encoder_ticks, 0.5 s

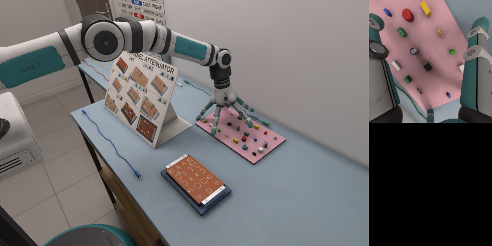R joints 9 75 43 -14 61 -91, 778 -166 818, -1 -22 -98, 1 98 -22, 158, tips 0 -117 127, 109 -35 133, 70 96 128, -70 96 128, -109 -35 133. Torso joints 701. Base. Camera 202 -672 1403, 46 64 -61, 78 -63 -7
2149,2901,2539,1884,2740,1012,158,0,-117,127,109,-35,133,70,96,128,-70,96,128,-109,-35,133,701,0,0,2048

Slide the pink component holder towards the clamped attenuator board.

2165,2906,2530,1883,2741,996,158,0,-118,126,112,-37,128,70,94,129,-70,94,129,-112,-37,128,701,0,0,2048
